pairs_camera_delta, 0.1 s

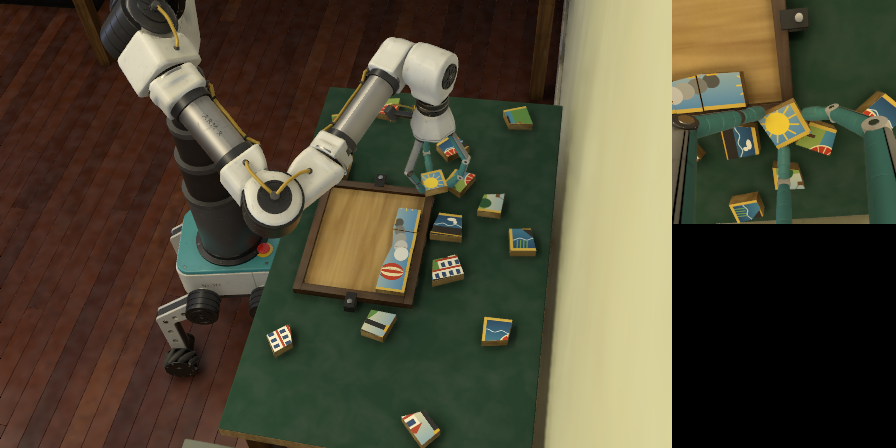R 197 -90 1687, 10 62 78, 75 -57 35, 49, tips 0 -31 200, 25 15 200, -28 16 200. Base. Camera 1354, -10 -61 -78

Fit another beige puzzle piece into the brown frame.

position x=-39 y=+14 z=+1 rotation rx=+2.1 ry=+12.5 rz=+16.1 grip=-15 thumb thumb_x=+0 thumb_y=+6 thumb_z=-1 index index_x=-5 index_y=-3 index_z=-1 middle middle_x=+7 middle_y=-7 middle_z=-2 | base forward=+0 left=+0 turn_left=+0.0
